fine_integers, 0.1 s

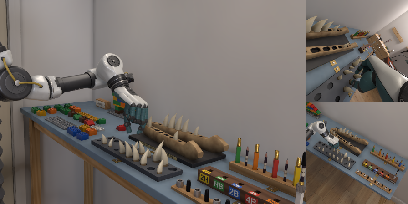R 430 -439 890, -16 -11 -98, 30 -95 5, 10, tips 15 29 124, 15 65 125, 7 44 74, -10 40 66, -21 39 59. Base. Camera -250 -1221 1195, 68 70 -20, 72 -69 4
43048,-43869,89039,30154,4504,-2628,965,1503,2947,12446,1517,6455,12528,663,4369,7371,-993,4039,6580,-2124,3932,5902,0,0,0

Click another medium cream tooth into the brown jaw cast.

40142,-42426,87480,30523,2014,-3167,961,1520,2955,12447,1499,6470,12545,658,4379,7395,-995,4039,6582,-2094,3938,5920,-1,6,2
